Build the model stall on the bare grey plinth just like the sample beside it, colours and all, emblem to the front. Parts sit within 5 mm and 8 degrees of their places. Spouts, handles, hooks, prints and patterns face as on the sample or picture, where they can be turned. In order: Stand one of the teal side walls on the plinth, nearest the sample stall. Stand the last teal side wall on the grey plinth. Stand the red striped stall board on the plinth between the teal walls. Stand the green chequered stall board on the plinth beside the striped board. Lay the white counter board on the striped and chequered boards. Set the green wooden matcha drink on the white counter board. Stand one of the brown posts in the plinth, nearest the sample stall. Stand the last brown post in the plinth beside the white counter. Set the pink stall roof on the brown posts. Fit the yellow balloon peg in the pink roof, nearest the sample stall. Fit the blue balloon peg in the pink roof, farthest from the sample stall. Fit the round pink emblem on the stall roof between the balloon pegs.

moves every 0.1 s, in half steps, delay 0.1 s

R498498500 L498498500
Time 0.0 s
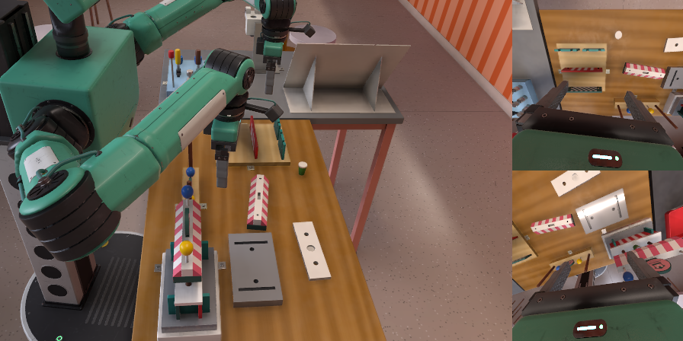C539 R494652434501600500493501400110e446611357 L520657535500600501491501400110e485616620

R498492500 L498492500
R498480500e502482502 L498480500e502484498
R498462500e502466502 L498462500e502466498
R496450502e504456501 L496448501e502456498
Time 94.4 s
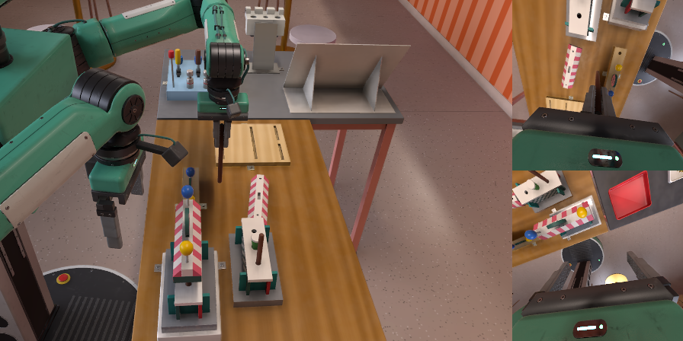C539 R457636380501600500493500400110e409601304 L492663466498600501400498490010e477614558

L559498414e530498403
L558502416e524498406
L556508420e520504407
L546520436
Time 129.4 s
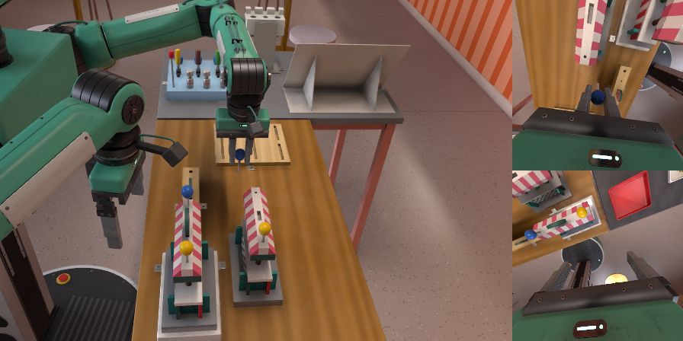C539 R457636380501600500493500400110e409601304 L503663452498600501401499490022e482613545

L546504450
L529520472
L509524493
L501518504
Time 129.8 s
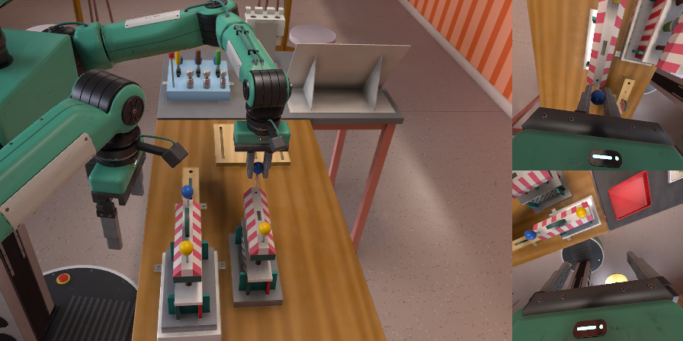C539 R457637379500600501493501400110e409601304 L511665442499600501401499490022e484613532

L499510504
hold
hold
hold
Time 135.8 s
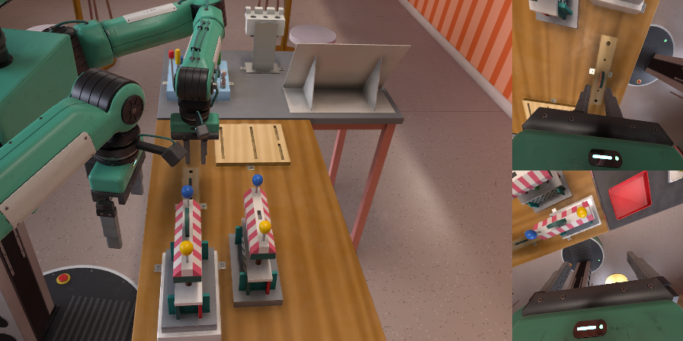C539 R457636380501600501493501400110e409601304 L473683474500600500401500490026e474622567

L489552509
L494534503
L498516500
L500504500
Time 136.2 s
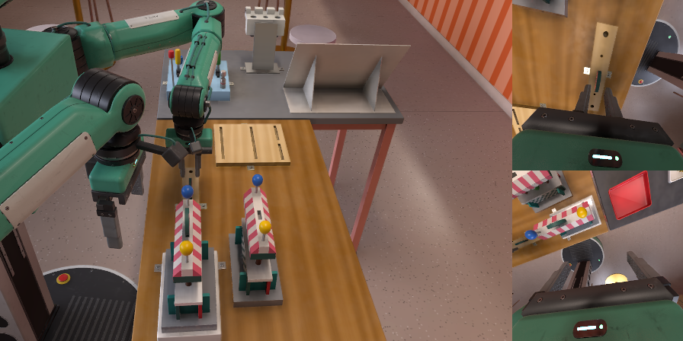C539 R457636380500600501493501400110e409601304 L470695476499600500400499491026e473629569

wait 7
L498500500
hold
hold
hold
L498502502
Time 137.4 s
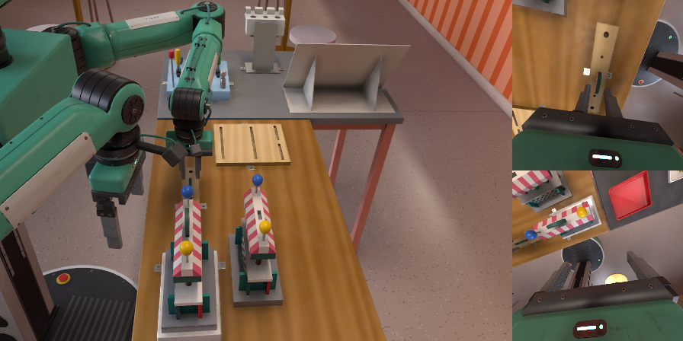C539 R457636380500600501493501400110e409601304 L470696476499600500400500491026e474629568

L498508502
L496518502
L496528502
L496536502
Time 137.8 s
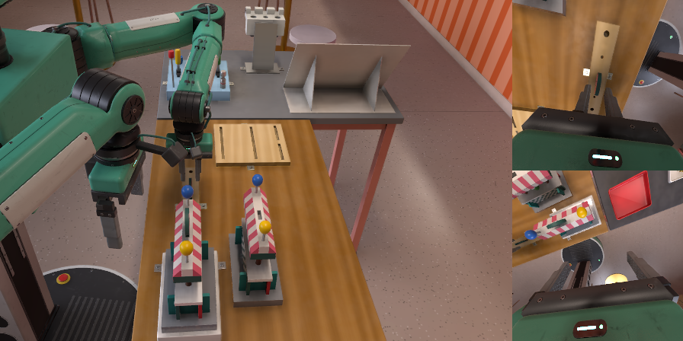C539 R457636380500600501493501400110e409601304 L470699476499600500400499491026e474630569

L498538502
L498536502
L498530502e501514496
L498520502e501504496
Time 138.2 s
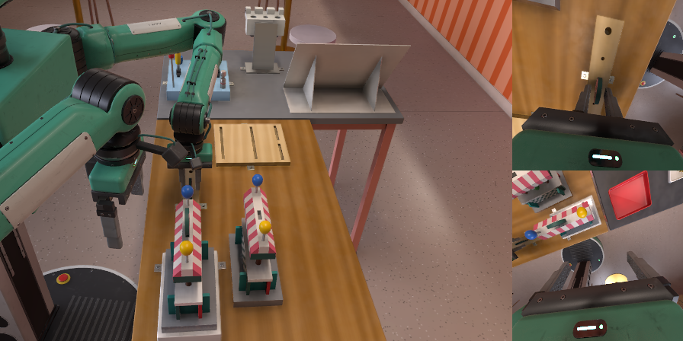C539 R457636380500600501493501400110e409601304 L470706477499600500400499491026e474635568

L498510500e501504496
L498504500
L498500502500500500500
L498498502
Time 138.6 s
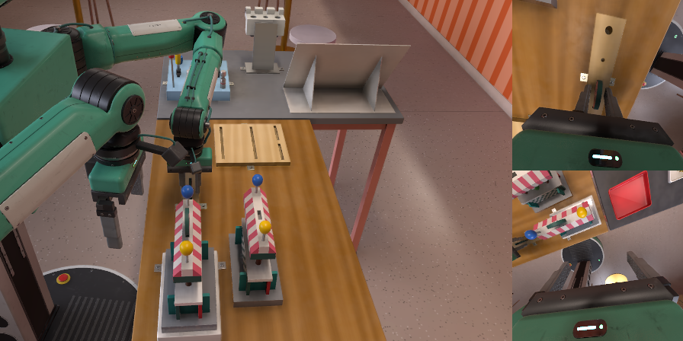C539 R457636380501600501493501400110e409601304 L470709476499600500400499491026e474636568

L498498500500500500474
hold
hold
hold
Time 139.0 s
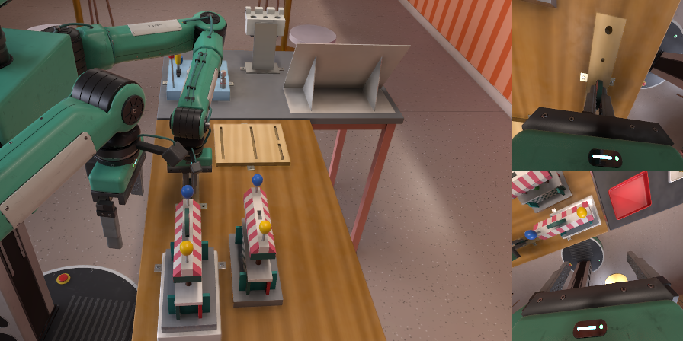C539 R457636380500600501493501400110e409601304 L470709476499600501400499491006e474636568

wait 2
L498494502
L498484502
L500466500
L500446498
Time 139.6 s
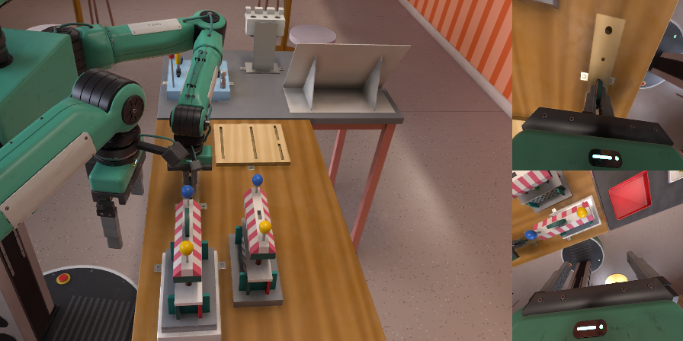C539 R457636380500600501493501400110e409601304 L470707477499600500400499491006e474635568

L505424491
L514408480
L528404466e512444470
L539408455e517444458
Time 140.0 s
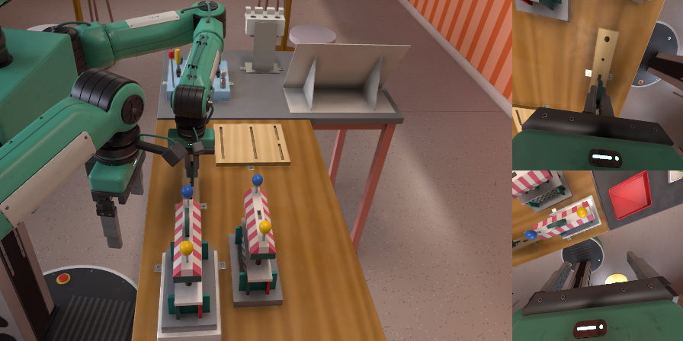C539 R457636380501600500493500400110e409601304 L472690474499600501400499491006e474628567

L547416442
L550426435
L554432433
L558436432
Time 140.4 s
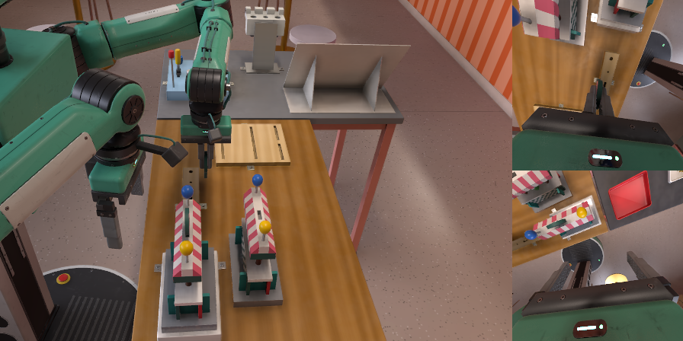C539 R457636380500600500493500400110e409601304 L483674461499600501400499491006e479618556

L558438432
L558436430
L558436430e510466420
L558438430
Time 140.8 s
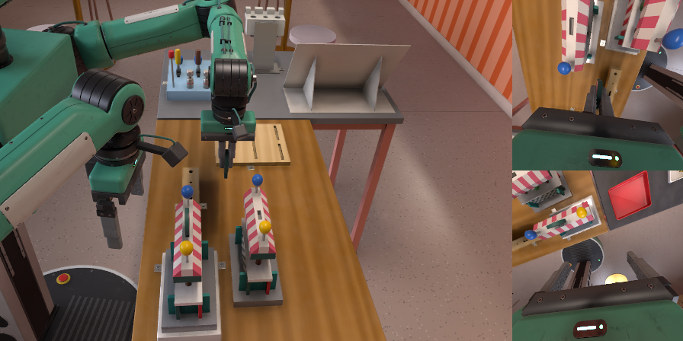C539 R457636380500600500493500400110e409601304 L495660446499600501400499491006e483612540

L559448428
L560466430
L553506439
L542544452
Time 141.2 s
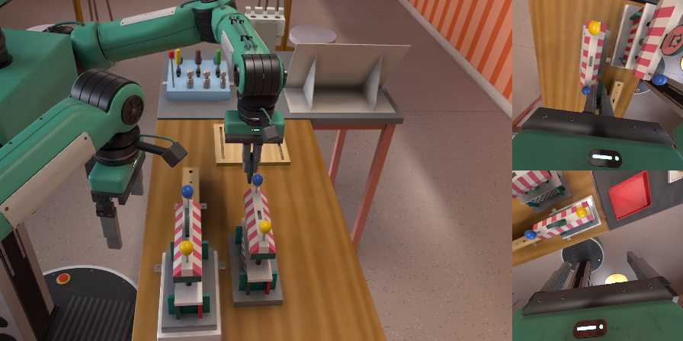C539 R457636380501600500493501400110e409601304 L508651430498600501400499491006e484607522

L525566475e508534469
L511566491e507532489
L502550500
L498532502
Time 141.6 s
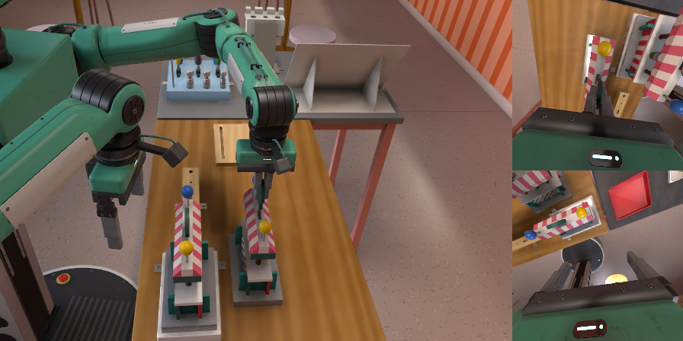C539 R457636380500600501493501400110e409601304 L513664424499600501400499491006e485613514

L496516502
L496508502
hold
hold
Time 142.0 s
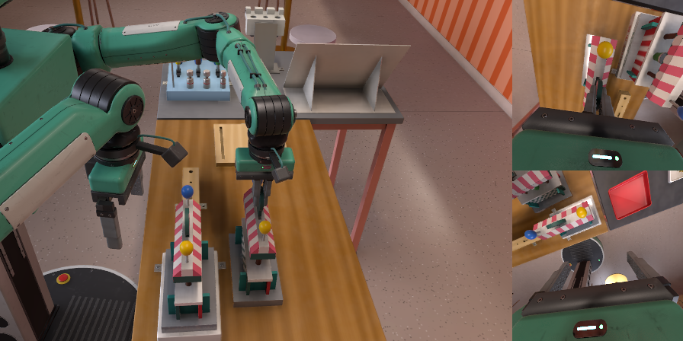C539 R457636380501600501493501400110e409601304 L513668424499600501400499491006e486615514

hold
hold
L498498502
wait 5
L497498504
hold
hold
hold
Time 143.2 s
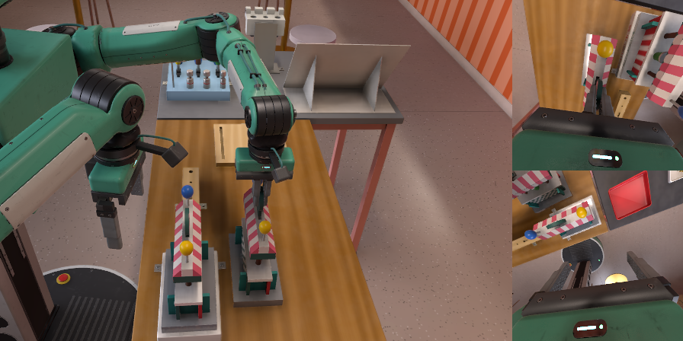C539 R457636380500600501493501400110e409601304 L513668425499600501400499491006e486615514

L500500500
L500504500496502499500
L500508500
L498506502
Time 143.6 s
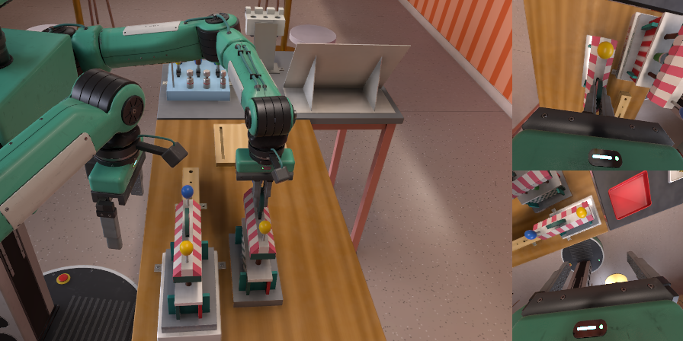C539 R457636380501600501493501400110e409601304 L513669424500600499400499492006e486616514

L498504502
L498506502
L498508502
L496508502
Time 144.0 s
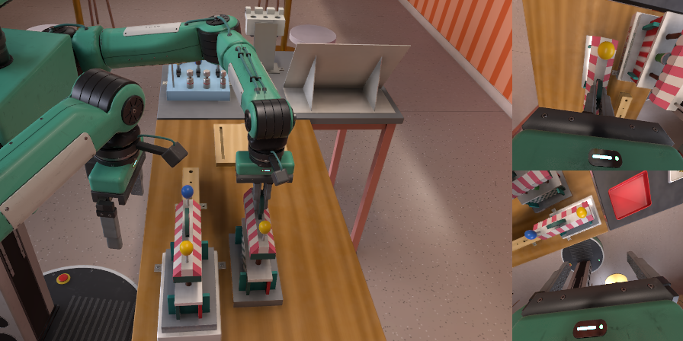C539 R457636380501600501493501400110e409601304 L513670424500600499400499492006e486617515

L496512502
L498516500
L498520500
L498522502
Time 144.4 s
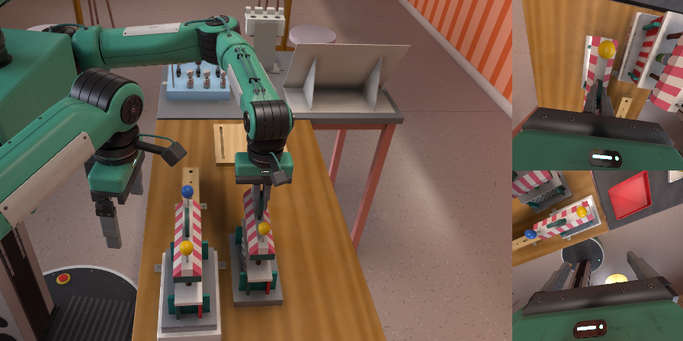C539 R457636380501600501493501400110e409601304 L513671424500600499400500492006e486618515

L498526502
L498526502
hold
hold
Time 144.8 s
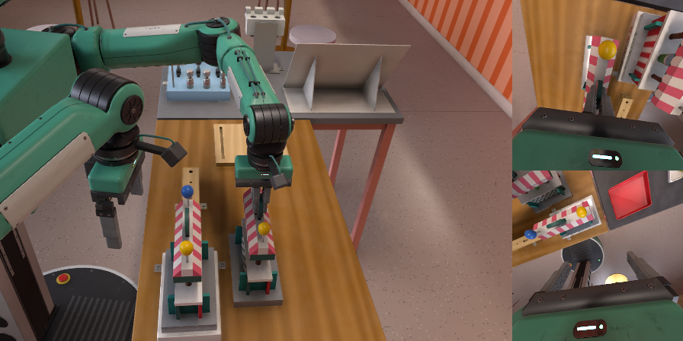C539 R457636380501600501493501400110e409601304 L513673424500600499400500492006e486619515

hold
L498510502
L498506502
L498502502
L496500502500500500515
L496500502
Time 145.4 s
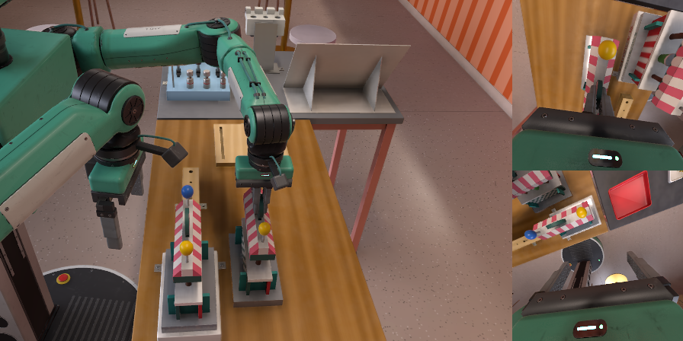C539 R457637380500600501493501400110e409601304 L513673424500600499400500492006e487619515

hold
hold
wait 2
L498492502
L498484502
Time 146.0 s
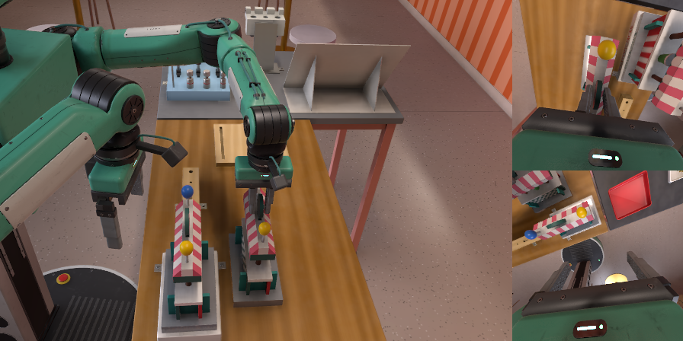C539 R457636380501600501493501400110e409601304 L513673424500600499400500492021e487619515

L498468502e497480492
L498452502
L498436502500500500500
L495432509
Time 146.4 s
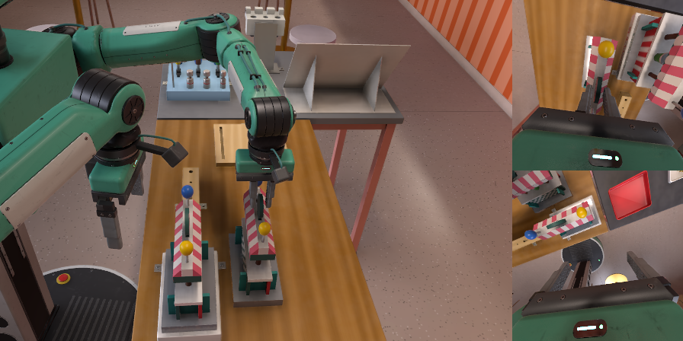C539 R457636380500600501493501400110e409601304 L513667424500600499400500492021e486615515

L488434534
L480442563e491470558
L474460592e491480586
L467478607e487490603
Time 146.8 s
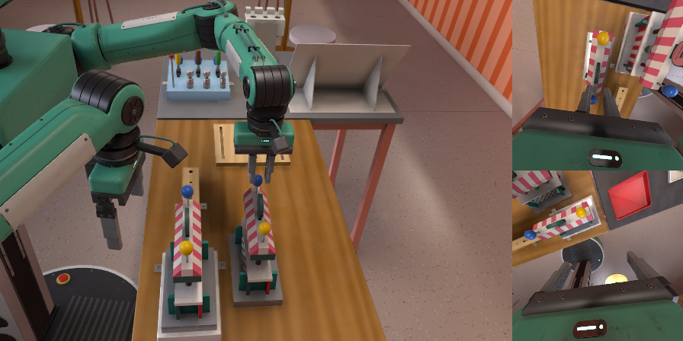C539 R457637379500600501493501400110e409601304 L511654430500600499400500492021e484609521

L466488609
L467492603502500500500
L471494586
L477496570
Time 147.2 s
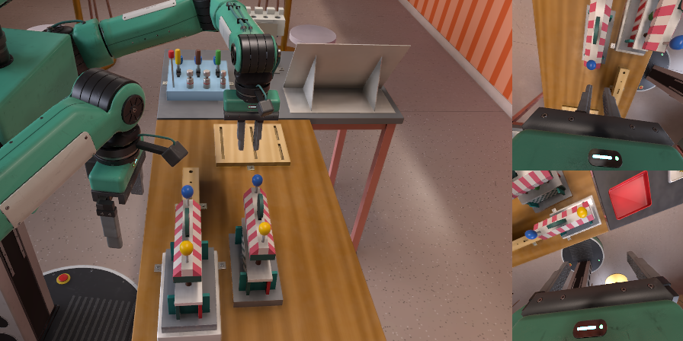C539 R457636380500600501493501400110e409601304 L505651452500600499400500492021e481608543

L486498544
L493498523
L495498509
hold
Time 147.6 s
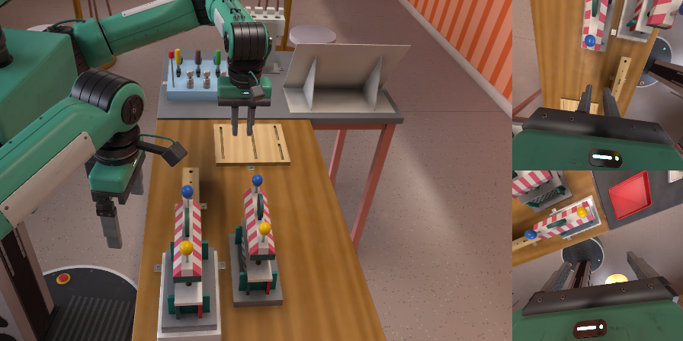C539 R457636380501600501493501400110e409601304 L502650463500600500400500492021e478609552

hold
hold
hold
hold
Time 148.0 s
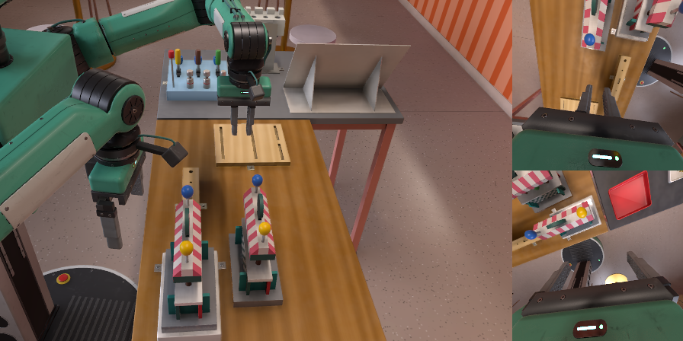C539 R457636380500600501493501400110e409601304 L501650463500600500400500492021e478608553

hold
hold
hold
hold
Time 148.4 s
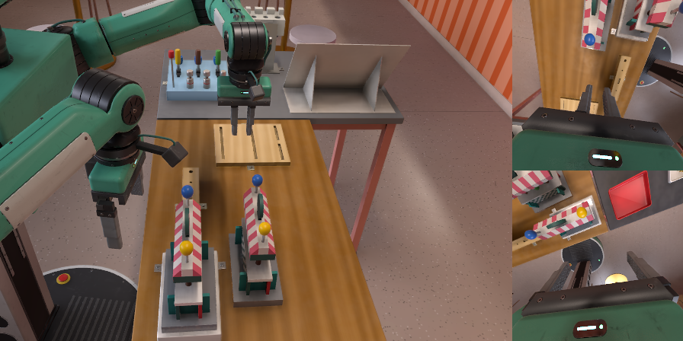C539 R457636380500600501493501400110e409601304 L501650463500600500400500492021e478608552

done
